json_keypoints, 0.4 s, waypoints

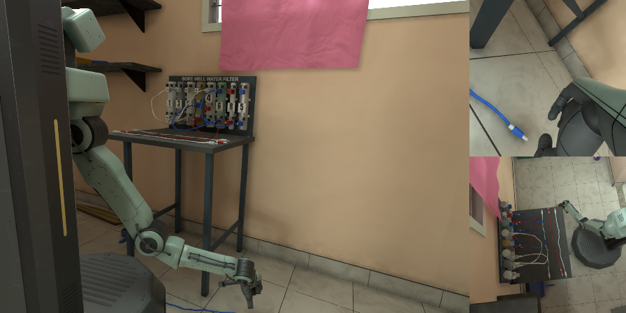R 353 -536 86, 3 -24 -97, 99 12 0, 15, tips 22 32 129, 23 80 130, 8 53 89, -13 48 80. Base. Camera -565 -648 887, 95 23 -20, 24 -97 5
{"arm": {"points": [349.6, -507.7, 202.5, 336.0, -538.5, 86.0, 370.8, -534.4, 86.1], "thumb": [22.3, 32.2, 128.6], "index": [23.3, 80.1, 130.2], "middle": [8.0, 52.6, 89.5], "ring": [-13.4, 48.5, 80.0]}, "base": [0.0, 0.0, 0.000]}

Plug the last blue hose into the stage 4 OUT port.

{"arm": {"points": [349.5, -507.5, 194.3, 335.8, -538.3, 77.8, 370.9, -534.1, 77.9], "thumb": [22.4, 31.9, 128.7], "index": [23.2, 80.3, 130.3], "middle": [7.5, 52.6, 89.6], "ring": [-13.4, 48.3, 79.5]}, "base": [0.1, 0.0, 0.000]}
